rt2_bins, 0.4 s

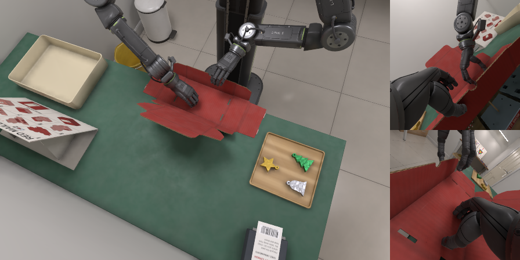R 392 -48 15, 0 -1 -100, 6 100 -1, 53, tips 13 7 105, 18 73 105, 3 72 105, -10 72 102, -23 74 92. L 299 48 74, 48 -14 -87, -83 26 -50, 43, tips 12 -12 104, 18 -68 106, 3 -68 105, -10 -68 102, -23 -70 92. Base. Camera 778 244 869, -29 -22 -93, -40 91 -9

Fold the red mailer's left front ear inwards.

0 128 128 128 128 128 128 75 128 128 128 127 128 128 129 129 128 128 128 128 128 128 128 127 128 127 128 128 128 117 128 128 127 128 128 128 128 128 128 128 128 128 128 128 128 128 128 128
